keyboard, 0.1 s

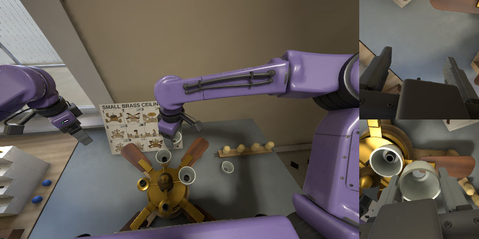R -23 385 251, 0 100 0, 41 -1 91, 58. L -359 362 252, 0 100 0, 78 0 -63, 81. Base. Camera 673, 0 75 67, 100 0 0

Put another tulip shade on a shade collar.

R> a16 s21 x10
